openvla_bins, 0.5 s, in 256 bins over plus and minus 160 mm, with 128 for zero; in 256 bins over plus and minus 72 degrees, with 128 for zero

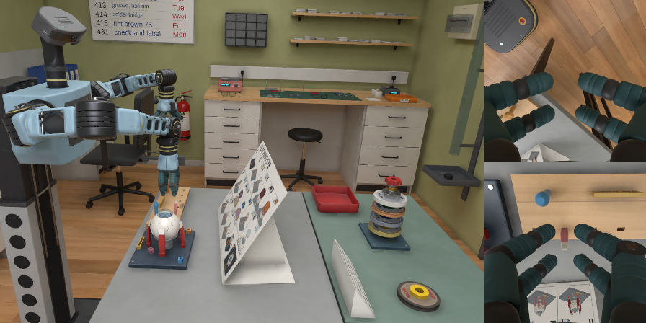R -245 96 1262, -3 94 35, 0 -35 94, 18, tips 19 -17 131, 19 17 131, -19 17 131, -19 -17 131. L -324 -141 1625, -3 94 35, 66 -24 71, 20, tips 19 18 109, 19 -18 109, -19 -18 109, -19 18 109. Base. Camera 638, 3 -94 -34

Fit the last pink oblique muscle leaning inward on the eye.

127 157 138 128 129 128 41 128 128 128 128 128 128 128 128 128 128 128 128 128 128 128 128 128 128 46 128 128 128 128 128 128 128 128 128 128 128 128 128 128 128
